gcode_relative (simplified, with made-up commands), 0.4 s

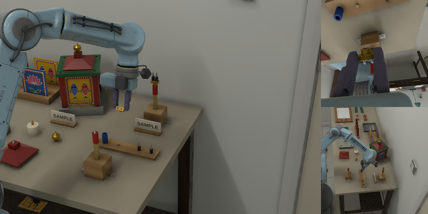R 519 -177 158, -27 -1 -96, -2 -100 1, 25. Camera -615 -755 917, 79 33 -52, 37 -93 -1

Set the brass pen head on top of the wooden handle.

G91 G1 X-35.6 Y8.0 Z16.2 A0.1 B13.2 C8.8 S15.0
